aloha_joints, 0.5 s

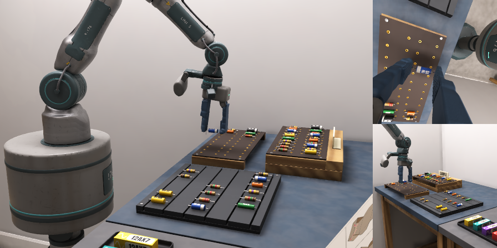R joints 3 25 111 3 51 -71, 498 -12 80, -12 4 -99, -91 39 13, 50. Torso joints 161. Camera 392 -1283 394, 3 97 -23, 100 -3 -1
[0.044, 0.432, 1.938, 0.048, 0.890, -1.244, 0.55, 0.161]

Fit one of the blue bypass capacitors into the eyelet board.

[-0.168, 0.563, 1.754, 0.086, 0.929, -1.055, 0.49, 0.161]
